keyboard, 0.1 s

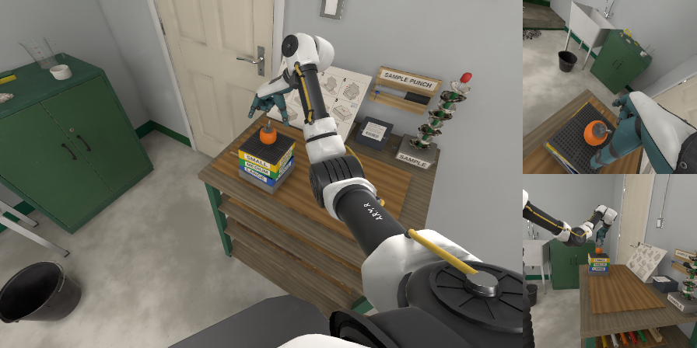R 20 432 597, -3 100 -6, -94 -1 34, 72, tips 15 -12 123, 15 106 124, 6 44 76, -10 40 66, -21 39 60. Base. Head -24 49. Camera 694, 0 76 65, 100 0 0

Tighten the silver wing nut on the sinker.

> x2 thumb 0 7 1 index 0 -4 1
